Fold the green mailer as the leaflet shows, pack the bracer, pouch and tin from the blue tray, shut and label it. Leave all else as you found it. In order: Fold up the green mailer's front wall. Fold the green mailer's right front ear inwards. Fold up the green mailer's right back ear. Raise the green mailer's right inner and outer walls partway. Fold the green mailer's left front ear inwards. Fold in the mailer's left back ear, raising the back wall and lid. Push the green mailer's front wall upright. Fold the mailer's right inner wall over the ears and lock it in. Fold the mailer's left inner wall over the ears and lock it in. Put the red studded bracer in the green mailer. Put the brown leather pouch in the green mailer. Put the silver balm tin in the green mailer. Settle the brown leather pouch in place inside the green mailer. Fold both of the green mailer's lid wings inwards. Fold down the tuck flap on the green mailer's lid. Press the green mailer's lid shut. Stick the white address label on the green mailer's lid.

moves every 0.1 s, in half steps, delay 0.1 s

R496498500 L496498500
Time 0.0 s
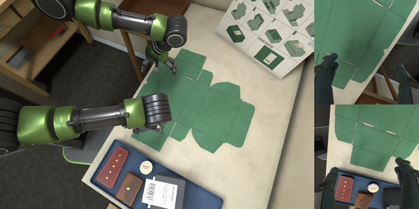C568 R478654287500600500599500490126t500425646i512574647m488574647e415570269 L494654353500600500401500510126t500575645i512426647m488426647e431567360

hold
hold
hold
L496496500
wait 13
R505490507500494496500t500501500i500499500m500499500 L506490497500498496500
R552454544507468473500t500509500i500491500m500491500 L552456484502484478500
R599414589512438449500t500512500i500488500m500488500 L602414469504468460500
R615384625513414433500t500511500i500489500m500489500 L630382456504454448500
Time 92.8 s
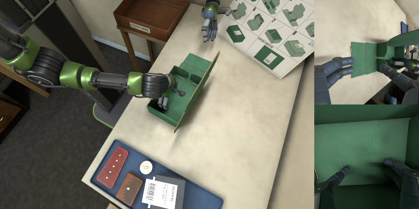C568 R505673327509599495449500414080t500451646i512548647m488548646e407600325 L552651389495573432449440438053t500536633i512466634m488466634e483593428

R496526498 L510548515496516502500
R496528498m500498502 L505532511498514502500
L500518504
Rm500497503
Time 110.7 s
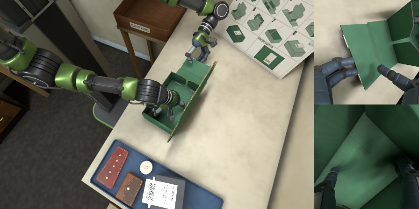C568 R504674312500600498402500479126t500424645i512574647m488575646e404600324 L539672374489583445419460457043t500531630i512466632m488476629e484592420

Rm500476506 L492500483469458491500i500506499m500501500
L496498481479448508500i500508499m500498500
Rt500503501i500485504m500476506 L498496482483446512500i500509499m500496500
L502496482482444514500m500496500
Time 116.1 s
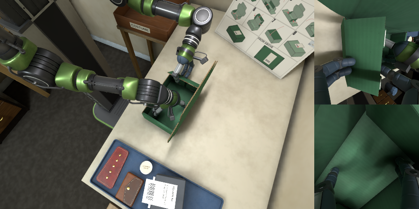C568 R505674312500600498402500479126t500425646i512574647m488574646e405600324 L517652339482587454446452431048t500531630i512470630m488462631e461599415

L529454543485500510500i500502500m500510499
Ri500493502 L549446570485502510500m500508499
L562448593485502510500i500499501
L573456609487502509500
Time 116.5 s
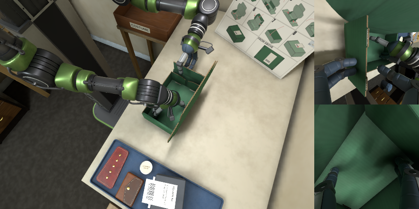C568 R505674312500600498402500479126t500425646i512573647m488573647e405600324 L522644346477582447448444436042t500531630i512472630m488473630e463599416

Ri500494502 L579480605486502500500t500505503i500494504m500496504
L581508589483502492500m500492504
Ri500495502 L582532575480500484500
Rm500477506 L583542567480496478500m500495501
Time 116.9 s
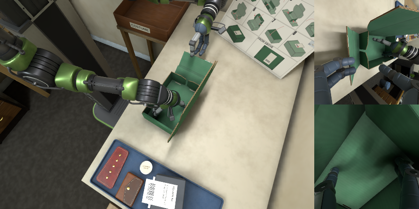C568 R505674312500600498402500479126t500425646i512573647m488574647e405600324 L535641363476576440448438442050t500535632i512467634m488469633e472597419

Rt500501500 L570554558484496480500
Rm500477506 L551566546489498489500
Rt500501500 L531574534494502497500
Ri500495502 L521572528498504500500
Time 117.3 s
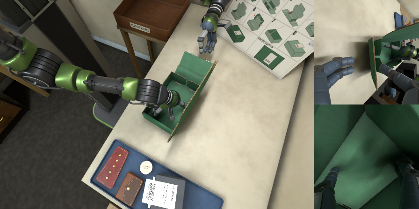C568 R505674312500600498402499479126t500425645i512573647m488574647e405600324 L547651372484572432443437447053t500536633i512466634m488466634e484592422

L515564524498506502500
L508544515
hold
Ri500495502m500477506
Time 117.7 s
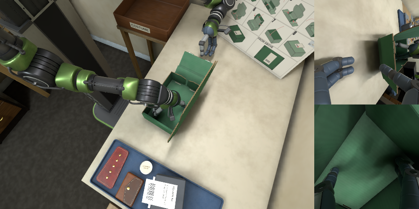C568 R505674312500600498402499479126t500425645i512574647m488574647e405600324 L549660376482570431442436450053t500536633i512466634m488466634e499583423

hold
hold
L482500478496502504500
L467502456491502505500
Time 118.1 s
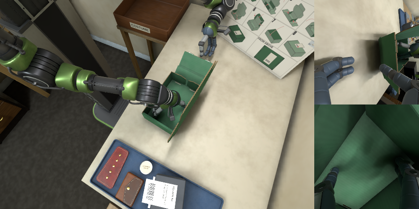C568 R505674312500600498402500479126t500425645i512574647m488574647e405600324 L549661376482570431442436450053t500536633i512466634m488466634e500582423

L458504443491504507500
L460504443493502505500
L464504446496502504500
L463506448494502503500
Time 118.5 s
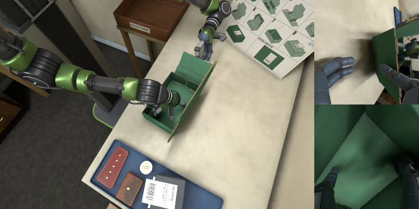C568 R505674312500600498402500479126t500425645i512574647m488574647e405600324 L543661367478566428443432454053t500536633i512466634m488466634e496585420

Rt500500501 L464512446491502505500
L462516444489502507500
L462514444489502507500
Ri500496501 L464510446489500505500
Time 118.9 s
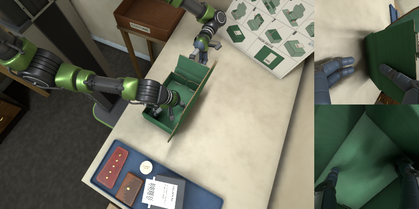C568 R505674312500600498402500479126t500425646i512574647m488574647e405600324 L536663357475562426445428458053t500536633i512466634m488466634e494586416

L467494448494502503500
L467476448
Rt500500499 L467466450502502498500
L467468452509498495500
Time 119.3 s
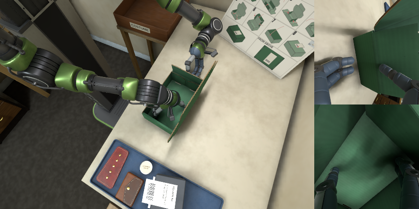C568 R505674312500600498402500479126t500425646i512574646m488574647e404600324 L530662348473559424446426461052t500535632i512466634m488466634e490588413

L471478457515494490500t500502501
L474490459522492486500
L480504466528488481500t500503502
Ri500496502 L485514474535486478500
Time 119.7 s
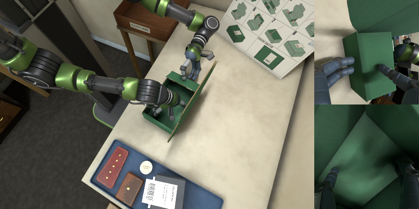C568 R505674312500600498402499479126t500425645i512574646m488574647e405600324 L526658342479568429443433453051t500534632i512466634m488466634e475595413

L492520483539484474500
L495522487541484472500t500501500i500500499m500500499
L499526490541484472500t500497499i500502499m500502499
L501530490541484470500t500495499i500503500m500503500
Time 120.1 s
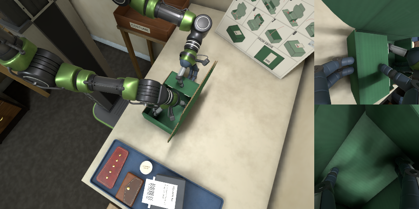C568 R505674312500600498402499479126t500425645i512574647m488574647e405600324 L524662339496584446439455435053t500536633i512466634m488466633e463599415

L503534492541482470500t500495499i500503500m500503500
L507536495541482472500t500496499
L508536497541484472500i500502499m500502499
Rt500501501 L508536499539484474500
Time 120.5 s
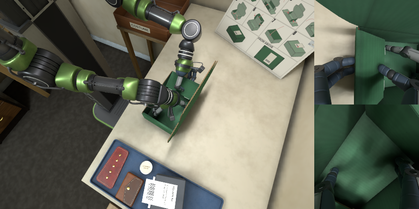C568 R505674312500600498402499479126t500425645i512574647m488574647e405600324 L525667338515594469441483421047t500532632i512468633m488468633e457600415

Ri500497501 L508532503537486476500
L508528505533488477500t500499499
L508524505528490481500
L508520505522490484500i500500499m500501499
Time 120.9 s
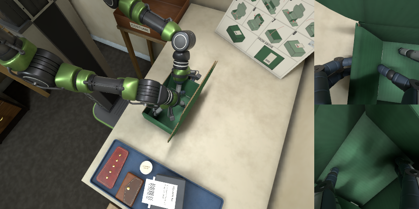C568 R505674312500600498402500479126t500425646i512574647m488574647e405600324 L527672339530595491447509416044t500531631i512469632m488469632e455600414

L506514505515492490500t500497497i500503497m500503497
L506508505
Lt500496498i500504498m500504498
Lm500503500
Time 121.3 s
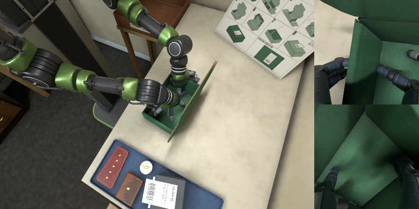C568 R505674312500600498402500479126t500425646i512574647m488574647e405600324 L528674340536593500452519415040t500529628i512472630m488472630e455600412

hold
Li500502500
Rm500478506 Lt500497499m500501500
Ri500498501 Lm500501500
Lt500497500m500501500
Lt500497500i500501500m500501500
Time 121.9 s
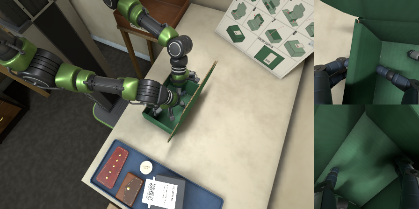C568 R505674312500600498402500479126t500425646i512574647m488574647e405600324 L528675340536593500452519415036t500528628i512475629m488475630e455600412

Lt500497500m500501500
Lt500496499i500501500m500501500
Li500501500m500502500
Li500502500
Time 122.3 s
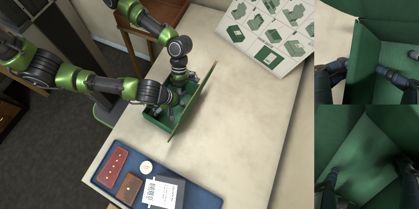C568 R505674312500600498402500479126t500425646i512574647m488574647e405600324 L528674340536593500452519415034t500526629i512476629m488476630e455600412

Rt500501500
Lt500497499m500502500
L500500502491504505500t500496499i500502500
L500498502478510514500t500495499m500503500
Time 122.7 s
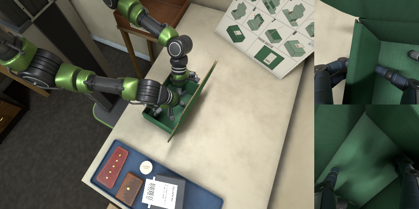C568 R505674312500600498402500479126t500425645i512574647m488574647e405600324 L528674340536593500452519415031t500525629i512477630m488477630e455600412

L500498504465514522500t500495498i500503499m500503499
L500498504459516528500t500495498i500504499m500504498
L499500506454518531500t500495498i500505499m500505498
L501500506454518531500t500495498
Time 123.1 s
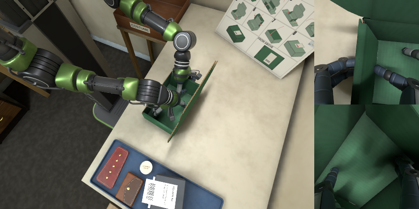C568 R505674312500600498402499479126t500425645i512574647m488574647e405600324 L527674340526595483445500417027t500522628i512478629m488479630e456600414

Rt500501501 L501500506454518531500t500494498i500505499m500505499
L503500506455516529500t500494498
L503500506459514526500t500494498i500505499m500505500
L503502506465512522500t500492497i500505499
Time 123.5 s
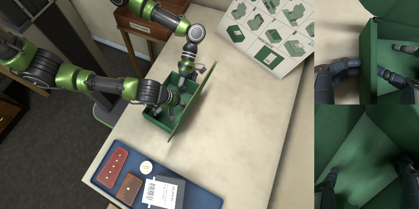C568 R505674312500600498402500479126t500425646i512574647m488574647e405600324 L527674340505590456439468427023t500521628i512481629m488481628e463599414

L502502502481508510500t500491495i500505499m500505499
L500504496501498492500t500489493i500505499
L501506494521490478500t500487493m500505500
L499506494532486469500t500487492
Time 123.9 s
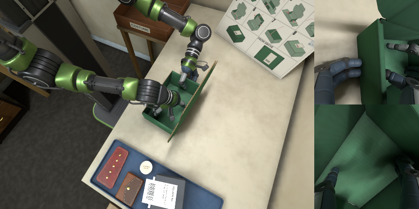C568 R505674312500600498402500479126t500425646i512574647m488574647e405600324 L527674341497583445439455435023t500522630i512482628m488482628e468597413

L500508496536484468500i500506499m500506500
L502510496538482468500i500507498m500507499
L504512498536480468500i500508497m500508498
L504512500536480468500i500509496m500509497
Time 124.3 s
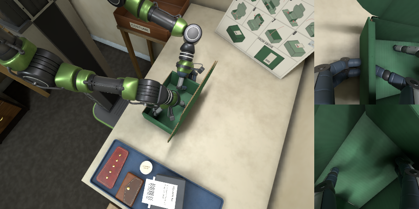C568 R505674312500600498402500479126t500425646i512574647m488574647e405600324 L527674340517591463439480423020t500518626i512481630m488481629e458600415

Rt500501500 L504510502521488476500
Ri500498500m500478505 L506506503501496490500t500492499i500510495m500510496
L506504505486504500500i500511494m500511495
L506502505481508506500
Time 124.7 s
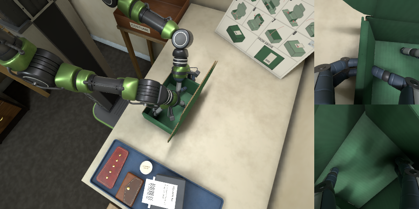C568 R505674312500600498402499479126t500424645i512573647m488573647e405600324 L528674340532592477444498417018t500516623i512481630m488481630e453601416

Rm500479506 L506502505483508504500t500492499i500512493m500511494
Lt500490497m500511494
hold
Lt500488495i500512492m500512493
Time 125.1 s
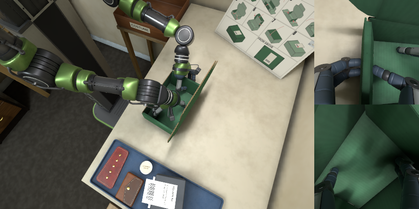C568 R505674312500600498402500479126t500425645i512574646m488574646e405600324 L528674341527590467441488420019t500518626i512482630m488482630e453601417

Ri500498501
hold
Rt500502501 L506504503498502502500t500487495i500513492m500513493
L506506503491506513500
L506506503483512524500t500486494i500514491m500513492
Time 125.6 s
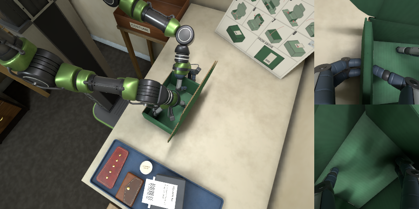C568 R505674312500600498402500479126t500425645i512574646m488574646e405600324 L528674341526590465440487421019t500518626i512482630m488482630e453601417

L506506503474516533500
L506506503474516531500
Ri500498502 L504508500494504513500
L502510500521492492500t500482490i500512494m500512494
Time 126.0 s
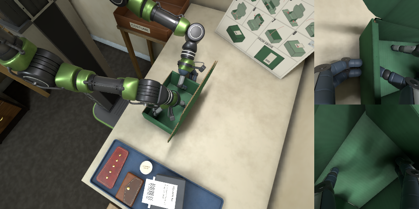C568 R505674312500600498402500479126t500425645i512574646m488574646e405600324 L528674341508588452438467429021t500521629i512483627m488483629e461599415

Ri500498502m500478507 L500512500537484476500
Rt500501501 L502514500542480468500
L502514500538480470500
R495526506 L504514502531484475500t500486493i500513493m500513493
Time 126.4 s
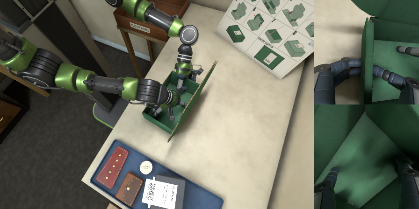C568 R505674312500600498402499479126t500425645i512574648m488573647e405600324 L528674341523593471442489420018t500518626i512482629m488483629e457600415

Ri500498500 L506510505509494487500t500488496
Ri500499500 L506506505490504499500
Rt500502501 L506504505479508506500
Ri500499500m500479505 L506502505477510508500
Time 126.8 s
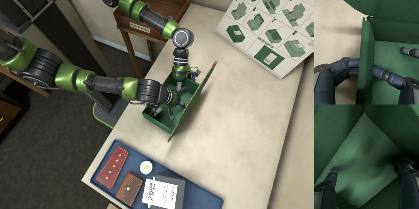C568 R505674312500600498402499479126t500425646i512574647m488574647e405600324 L528674341530592475443496418017t500517625i512482629m488483630e453601416

Rm500479505
Rm500479505 L506504503492504503500
Ri500498500
hold
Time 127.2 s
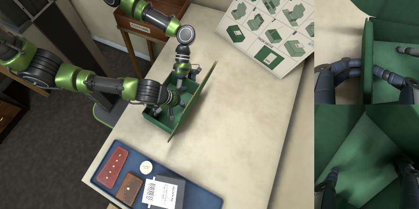C568 R505674312500600498402500479126t500425646i512574647m488574647e405600324 L528674341525591466441487421018t500518627i512483629m488483629e454601417

hold
L506506503493504509500
Rt500502500 L506506503484510518500
L506506503475516529500
L504506500473516529500
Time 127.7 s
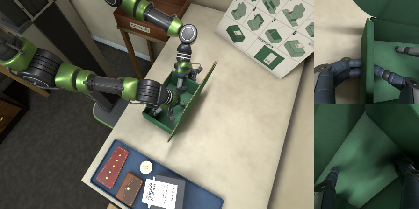C568 R505674312500600498402500479126t500425646i512574646m488574646e405600324 L528674341522591464440483422019t500519627i512483629m488483629e456600416

Ri500498501 L504508500492506515500t500484491
L502510498517494494500
Ri500498502 L500512498535484478500
Rt500501501 L500514498541480470500
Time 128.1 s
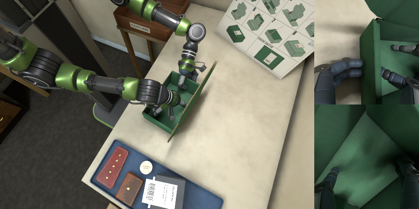C568 R505675312500600498402500479126t500425645i512575646m488575646e405600324 L528674341510589456438470427020t500521629i512484627m488484628e461599414

Ri500497502 L502514500539480470500
L504514502531484473500
Rm500479506 L504512502512492485500t500487496
L506508505492502497500
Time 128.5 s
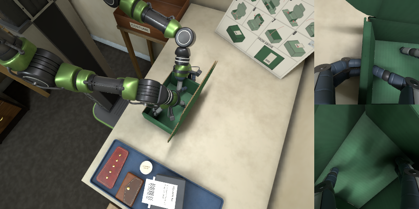C568 R505674312500600498402500479126t500425645i512574647m488574646e405600324 L528674341529593478444498417017t500517625i512483628m488483629e454600416

L506504505479508506500t500489498i500514492m500513492
Ri500498500 L506502505477510508500
Rt500502501 L506502503483508506500
hold
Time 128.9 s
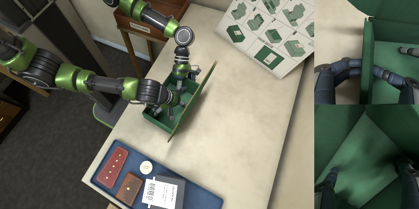C568 R505674312500600498402500479126t500425645i512574647m488574646e405600324 L528674341527591470442491419018t500518626i512483629m488483629e454601417

Rm500479507 Lt500486494i500513492
Rt500502501
Ri500497501
hold
hold
